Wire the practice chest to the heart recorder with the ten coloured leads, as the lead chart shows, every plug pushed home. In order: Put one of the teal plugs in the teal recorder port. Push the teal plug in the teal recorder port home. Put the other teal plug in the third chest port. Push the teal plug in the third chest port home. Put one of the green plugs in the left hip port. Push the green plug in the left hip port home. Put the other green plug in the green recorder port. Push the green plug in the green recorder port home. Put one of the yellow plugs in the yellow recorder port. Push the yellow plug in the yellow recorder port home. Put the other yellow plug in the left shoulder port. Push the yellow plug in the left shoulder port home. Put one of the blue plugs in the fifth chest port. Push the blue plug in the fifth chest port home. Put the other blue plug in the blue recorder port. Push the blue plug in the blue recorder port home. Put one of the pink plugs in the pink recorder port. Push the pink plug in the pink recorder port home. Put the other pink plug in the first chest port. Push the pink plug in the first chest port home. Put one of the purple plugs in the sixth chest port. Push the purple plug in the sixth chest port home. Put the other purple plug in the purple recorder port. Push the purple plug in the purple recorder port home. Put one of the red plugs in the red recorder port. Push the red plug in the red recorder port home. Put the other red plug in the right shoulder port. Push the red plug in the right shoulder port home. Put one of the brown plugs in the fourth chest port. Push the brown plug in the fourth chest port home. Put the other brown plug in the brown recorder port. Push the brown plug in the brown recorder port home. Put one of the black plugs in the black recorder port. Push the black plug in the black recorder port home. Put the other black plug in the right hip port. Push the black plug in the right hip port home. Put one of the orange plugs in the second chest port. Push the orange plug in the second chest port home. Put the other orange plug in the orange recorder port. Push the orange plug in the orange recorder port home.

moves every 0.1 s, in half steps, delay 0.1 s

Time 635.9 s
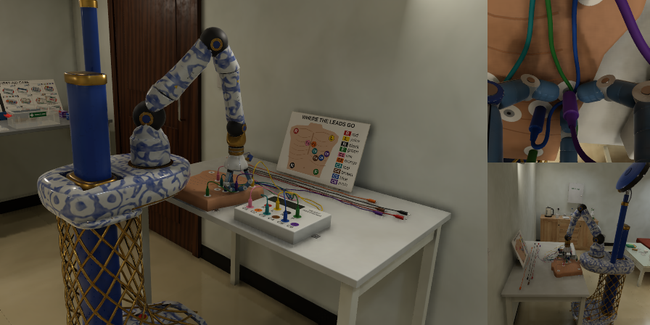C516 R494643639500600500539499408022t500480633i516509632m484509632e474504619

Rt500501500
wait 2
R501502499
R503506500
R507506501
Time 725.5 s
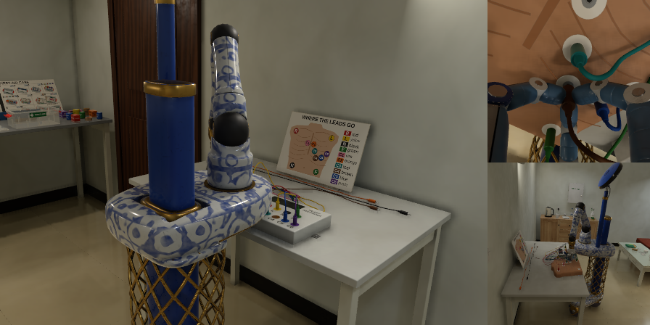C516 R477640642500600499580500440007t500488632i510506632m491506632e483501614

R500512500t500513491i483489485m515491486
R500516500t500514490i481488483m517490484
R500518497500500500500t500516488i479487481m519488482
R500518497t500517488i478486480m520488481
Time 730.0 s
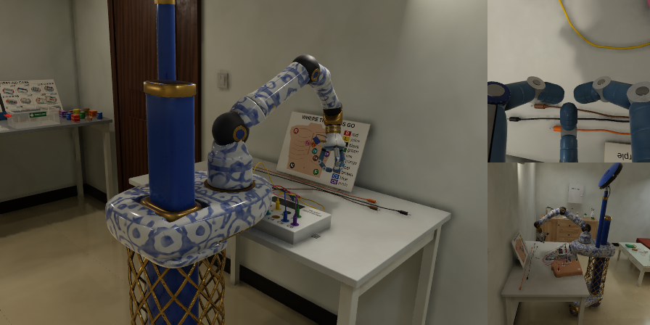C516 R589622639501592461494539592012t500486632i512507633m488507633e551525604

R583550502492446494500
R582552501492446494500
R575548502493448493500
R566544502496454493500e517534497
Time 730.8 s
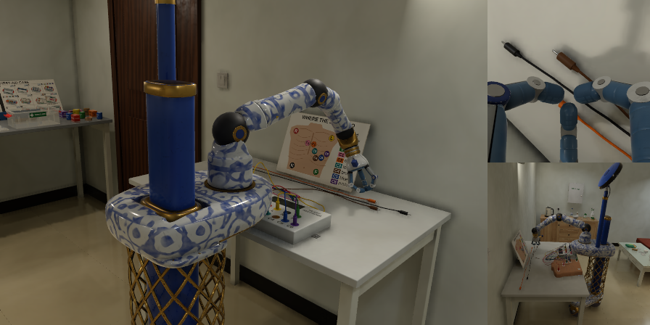C516 R623641638534587464439550561012t500486632i512507633m488507633e558543607

R500500503
hold
hold
hold
R507512485501502501500
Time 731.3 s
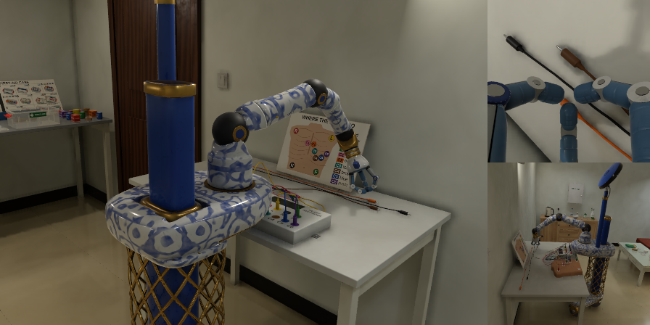C516 R624642638536586465438550560012t500486632i512507633m488507633e558543607

R516524468501504501500
R522532456500506500500
R522536456500506500500
R514532469
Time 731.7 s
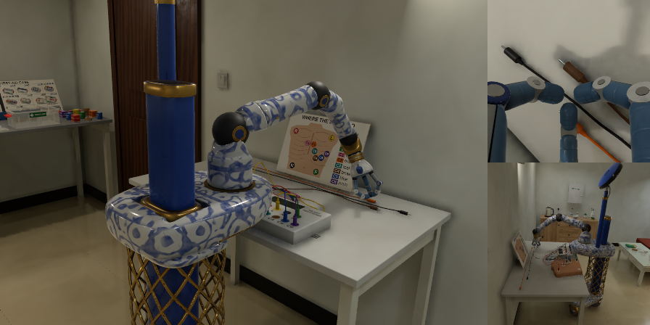C516 R627646633535587465439550562012t500486632i512507633m488507633e560545605

R507524487500502500500
R501518499
R499516501
R497510500
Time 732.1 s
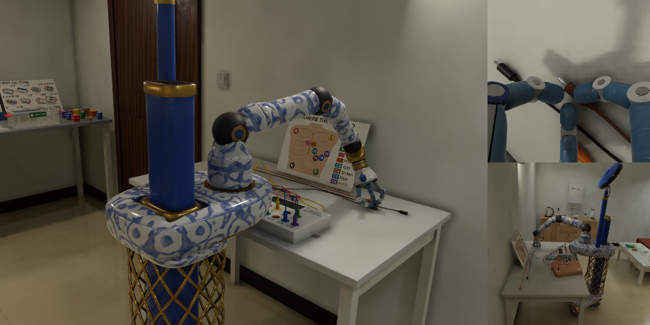C516 R629651629534587464441550563012t500486632i512507633m488507633e562549604

R496504496
R489502489
R483500483t500497500i502502500m498503501
R486500489499500499500t500494500i505504499m495505501
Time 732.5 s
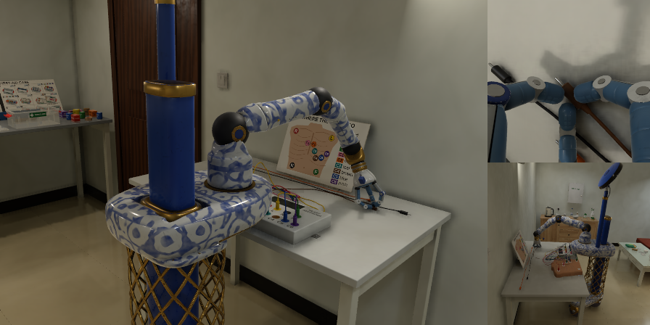C516 R627653628534587464441550563012t500486632i513507633m487506632e562549604

R494502497496500496500
R497502503493500496500i503502500
R497502503493500496500m499500500
R499502501494500494500
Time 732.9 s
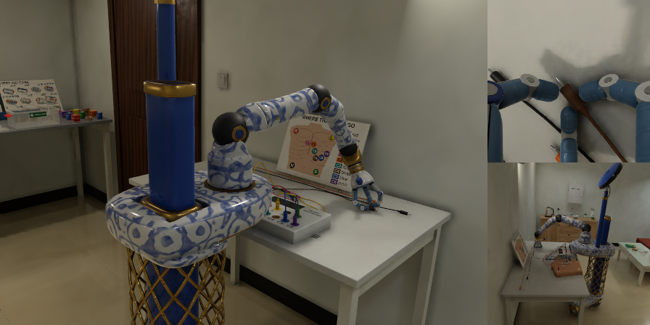C516 R626654626536585461442553562024t500480632i517511632m483510633e561547605

R500502500494500494500i500499500
hold
hold
R500500500
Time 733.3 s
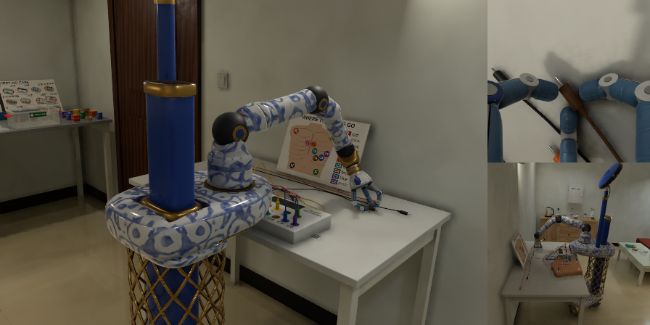C516 R625654626539582458444557560024t500480632i517510632m483510633e560549607

hold
R500500500500502500500t500503500i498499500m503499499
R500502500500516500500t500505500i496498500m505498500
R500504500500528500500i496498500
R500504500500520500500t500504500i496498500m504498500
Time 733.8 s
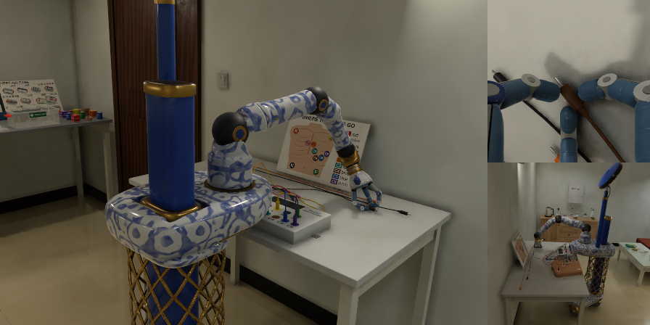C516 R625654626537582456447557563020t500483632i516509632m485509632e560550608

R500506500500508500500t500504500i496498500m504498500
Rt500504500i496499500m504498500
Rt500499500i499501500m501500500
R500498497t500501499i496500498m503499498
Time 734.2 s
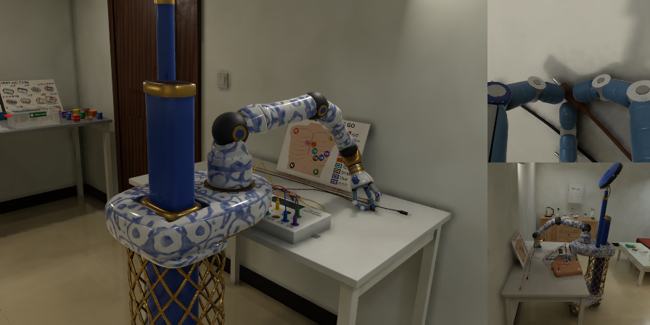C516 R625654626532582454453557568011t500487633i513506633m488506633e560554608

R500486497t500502498i495499496m504498496
R499464499t500503498i494498496m505498496
R497444500
R494422497e495442483
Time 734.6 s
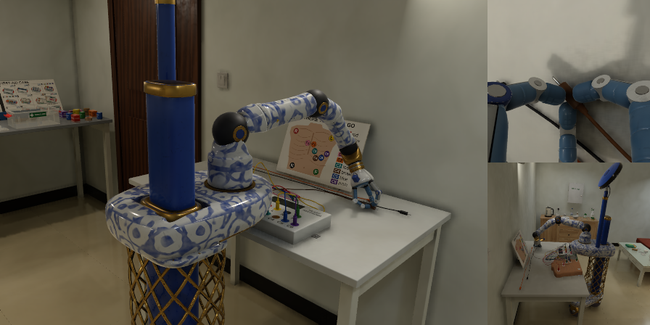C516 R625651626533582453453557567010t500488631i513506632m488505632e560550608

R494406497e492432477
R496402496m506498496
R494408497
R494424497
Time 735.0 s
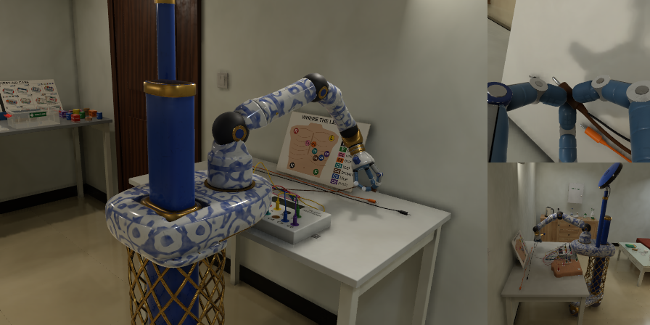C516 R624632626533582454453557567010t500489630i513506632m488505632e558536604

R497444497
R499468499
R500490500i494499496
Rm506499496
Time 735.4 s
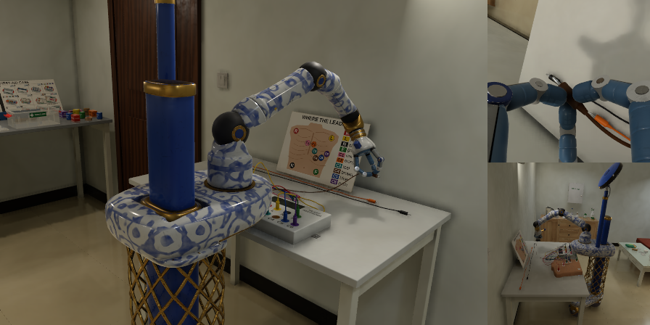C516 R623620625533582454453557567009t500489630i513506632m488505632e555529602

Rt500500501
hold
hold
Ri493499496 B495503500
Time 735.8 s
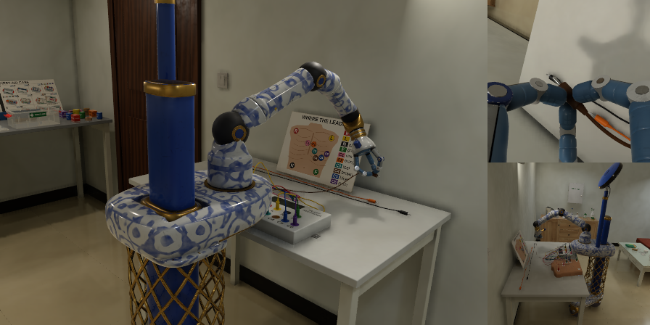C516 R624620625533582453453557567009t500489631i513506632m488506632e555529602

B486508500
B476514500
B469518500
B463522500
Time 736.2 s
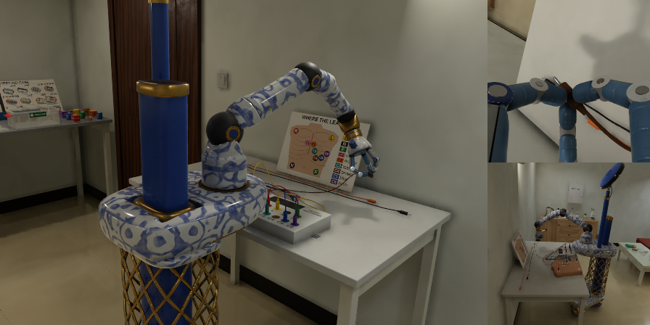C516 R617620623532582453453557567009t500489631i513506632m488506632e549529600

Rm507499496 B459524501
B457525501
B459524500
Ri493500496 B463522500
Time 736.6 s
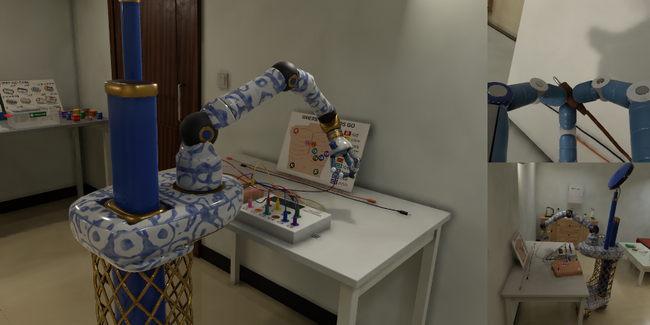C516 R600620619533582453453557567009t500489631i513506632m488506632e529529595

Rt500499501 B469518500
B477513500
B487508500
hold
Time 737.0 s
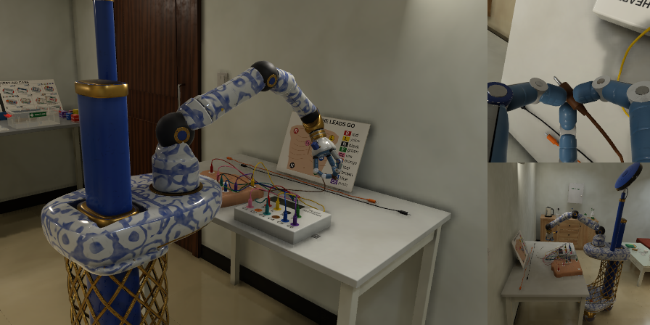C516 R582619614533582453453557567010t500489631i513506632m488506632e514529591

hold
hold
Ri494499496
hold
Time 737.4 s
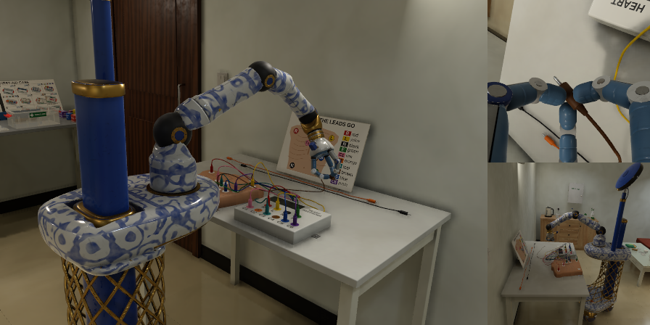C516 R581620614533582453453557567010t500488631i513506632m488506632e513529590

hold
hold
R482500487510504507500
R462498473522508514500m507499496
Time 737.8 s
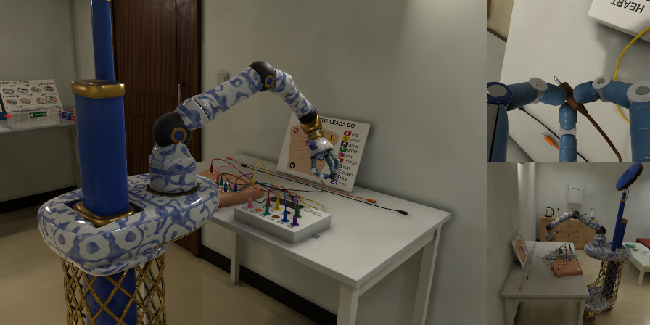C516 R581620614533582453453557567010t500488631i513506632m488506632e513529590

R450496460529508519500
R444498457532510522500
R441500457534512523500
R441498457535512522500
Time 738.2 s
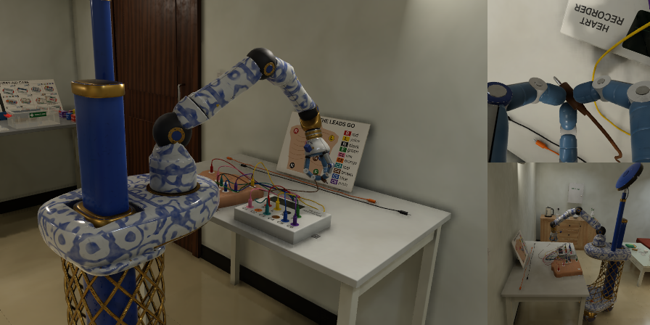C516 R571620607520593469451537579010t500488631i513507632m489506632e512517577

R441498457537510520500
R440498455537510520500
R440500455537512520500
R440500455537512520500
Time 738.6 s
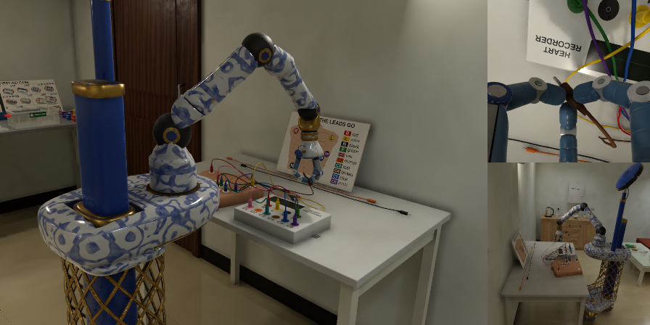C516 R558620599505600493455509589010t500488632i513506632m489506632e508507559

R440502455538510519500
R440502455538510519500e483498391
R440502455537510517500e480506385
R440504455538512516500e476516384
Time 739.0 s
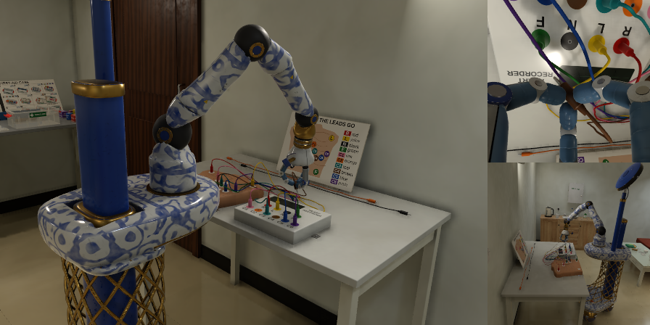C516 R545620590493598519463479591010t500488632i513506632m489506632e504504538

R444514460539512515500
R452526466539510515500
R468544476534508512500t500501500
R479558484525506509500
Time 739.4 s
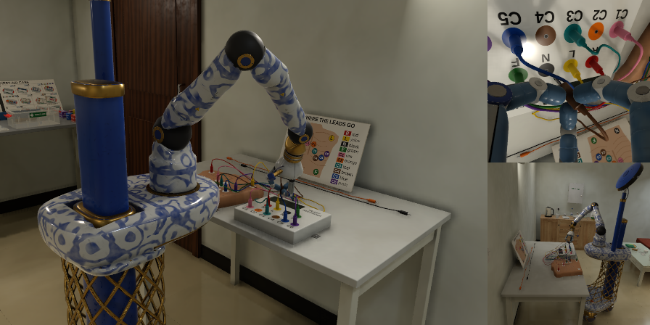C516 R533622582486588546474452584010t500488632i513506632m489506632e500510514

R490556493513504504500i494499497
R497544497t500501499i494497497m506497497
R500526500500500500500i493497497
hold
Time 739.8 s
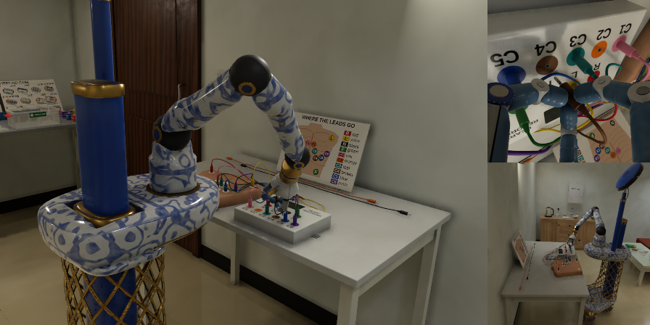C516 R530632581484581557479441578009t500490630i513507632m489507632e504522504

Rt500501500m506497496
hold
hold
Rm507498496
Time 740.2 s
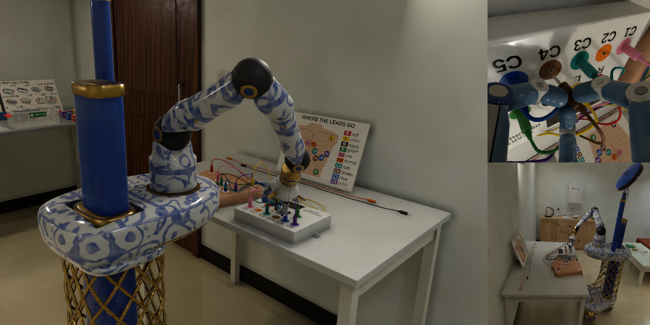C516 R530634581484581557479441578008t500490630i512506633m488505633e504523504

Ri493497496
hold
R499502499
R496508496
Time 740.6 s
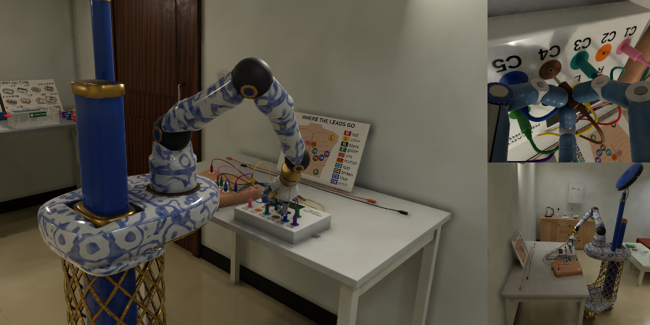C516 R530634581484581556479441578008t500490630i512506633m488505633e504523504

R497510497
R500508500
R501508504
R503506509
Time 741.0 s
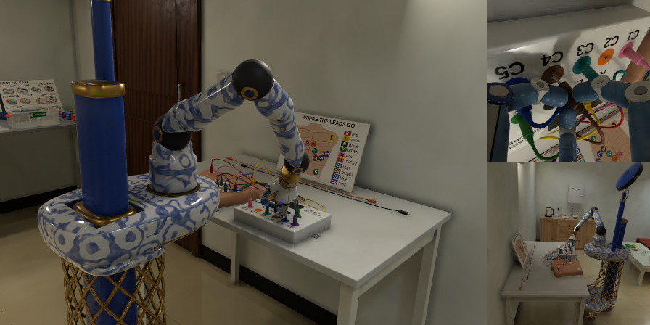C516 R530636580484581557479441578008t500490630i512506633m488505633e505524503

R503504506
R501504501
hold
hold
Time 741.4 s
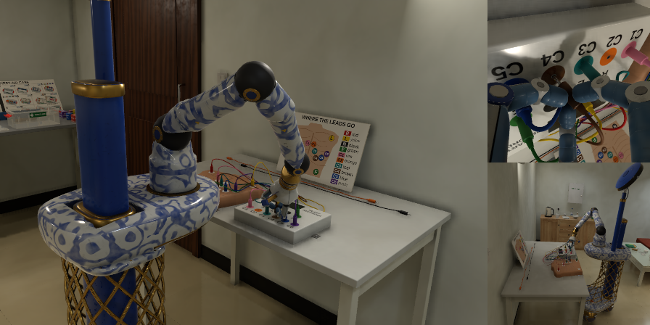C516 R530637581484581556479441578008t500490630i512506633m488505633e506525504

hold
hold
hold
R499502501
hold
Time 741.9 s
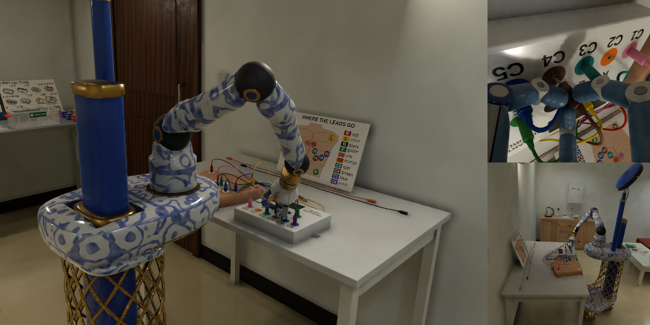C516 R530637581484581556479441578008t500490630i512506633m488505633e506525504

hold
R500502497492500497500
R499500493480500494500t500503499i490495493m510496493
R499500490475500494500t500506497i487493490m514494490
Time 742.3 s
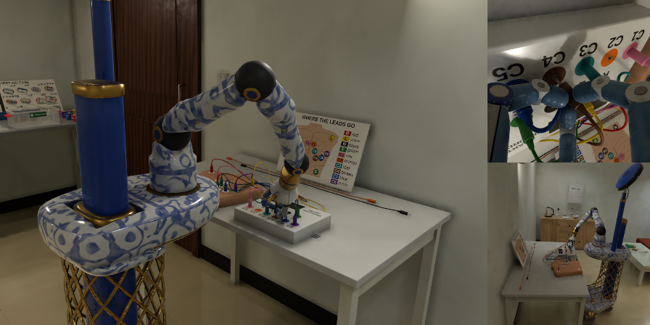C516 R530637581485582555478443579008t500491630i512506633m488505633e506524505

R500502489476500493500i486493490m514493490
R501502493484500496500
R500504497
R501508499t500505497
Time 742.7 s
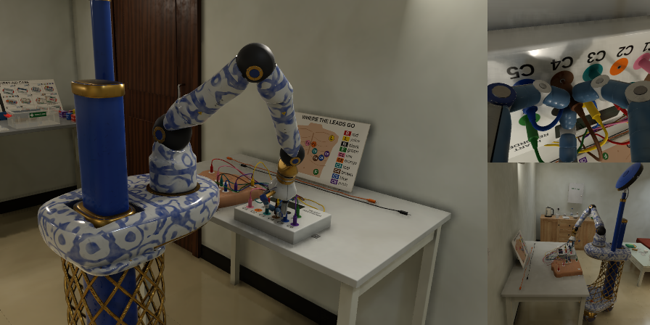C516 R530638579489590541476457587007t500492629i513505633m488505633e507515517

R501508499
R500506500m515493489
hold
hold
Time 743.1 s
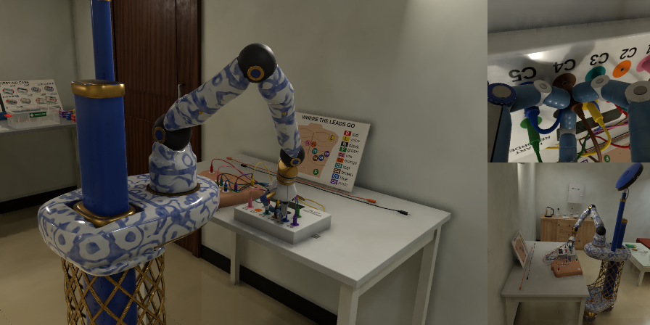C516 R530639579489591541476458587007t500493629i513506633m488505633e507515517

Ri484492488m516492488
R500500500t500506497
Rt500502498i488495491m512494491
Rt500495501i496500496m503499496
Rt500490503i502503499m497503499
Rt500490504i503504500m496504500
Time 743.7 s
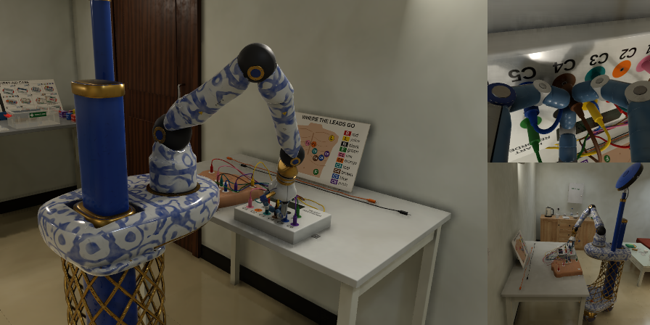C516 R530639579489591541476458587007t500492629i513505633m488505633e507515517

Ri503504500m496505500
Rt500498501
Ri501501500m499501500
hold
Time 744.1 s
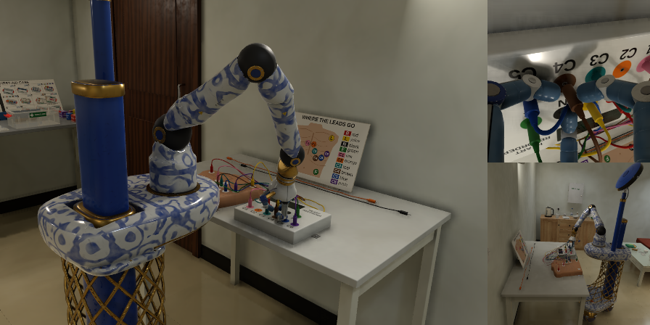C516 R530639579489591541476458587020t500482633i515509632m484510632e507515517

hold
R500498500499500499500
R499498501484500496500
R499498504470500493500
R497498508463500491500m501499500
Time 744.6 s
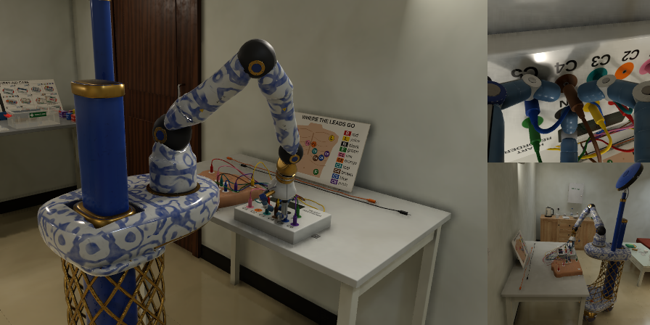C516 R529639578491594534475465590020t500482633i516509632m484510632e507513522

R499498507462500490500
R499496507461500488500
R499496507462500490500
R500496506476500493500
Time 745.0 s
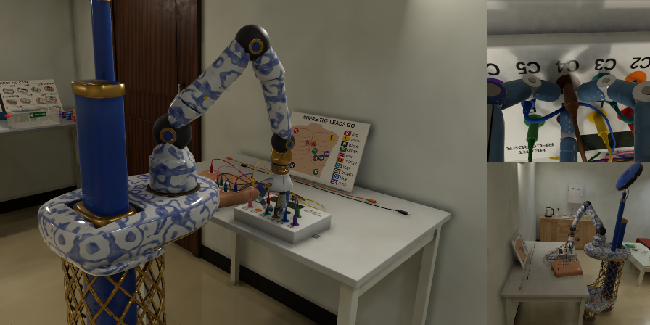C516 R529639579498600507474492596020t500482633i516509632m485509632e505503549

hold
R500500497
Rt500503499i498499500m502499500
Rt500505499i496498500m504498500
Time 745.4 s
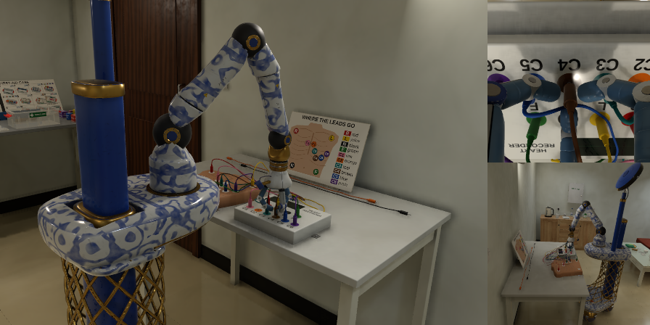C516 R529639579500600501474499596020t500482633i516509632m485509632e502502560

Rt500505500
Rt500504500i496497500m504497500
Rt500501500i500499500m504497500
Rt500499500i501500500m505497500
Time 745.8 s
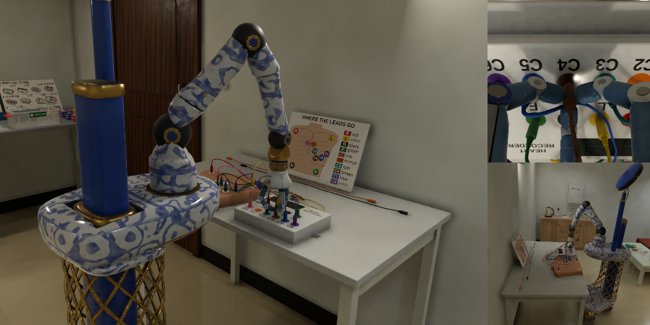C516 R529639579500600500474500596012t500487633i512508633m488507633e502502560

hold
Rm506497499
Rm506497499
Rm502499499
